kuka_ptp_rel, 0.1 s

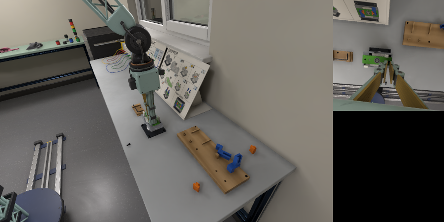R joints 14 54 91 -1 35 -11, 865 -212 101, 1 -1 -100, -4 -100 1, 8. Torso joints 167. Base. Camera 695 -780 557, 32 75 -58, 89 -45 -8

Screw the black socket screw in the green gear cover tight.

PTP_REL {A1 -0.21, A2 0.09, A3 -0.26, A4 -0.55, A5 0.35, A6 9.46}
GRIP(0.0)
